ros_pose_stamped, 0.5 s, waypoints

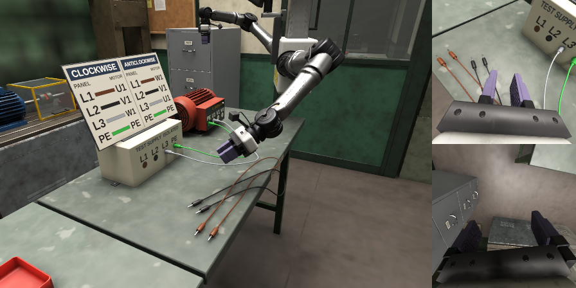R 541 -304 1253, 0 0 -100, 0 100 0, 94. L 309 846 990, 79 28 -54, 33 -94 -1, 28. Camera 238 1609 1374, 11 -90 -41, -99 -12 0
right_pose: {position: {x: 0.5413, y: -0.3041, z: 1.2530}, orientation: {x: 0.000, y: 1.000, z: 0.000, w: 0.000}}
right_gripper: {position: 0.0940}
left_pose: {position: {x: 0.3087, y: 0.8464, z: 0.9903}, orientation: {x: -0.866, y: -0.146, z: -0.470, w: 0.083}}
left_gripper: {position: 0.0277}

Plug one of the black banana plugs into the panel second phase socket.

right_pose: {position: {x: 0.5415, y: -0.3042, z: 1.2531}, orientation: {x: 0.001, y: 1.000, z: 0.000, w: 0.000}}
left_pose: {position: {x: 0.3140, y: 0.8769, z: 0.9563}, orientation: {x: -0.825, y: -0.304, z: -0.447, w: 0.167}}
